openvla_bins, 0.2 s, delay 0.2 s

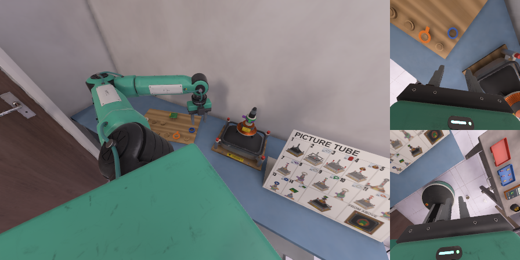R 494 297 138, 1 68 73, 65 55 -52, 18. L 21 -48 694, 1 68 73, 97 -18 15, 54. Base. Head 59 47. Camera 643, 0 -68 -73

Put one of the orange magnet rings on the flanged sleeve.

128 128 128 128 128 128 42 98 140 148 127 127 125 124 128 128 128 128 128
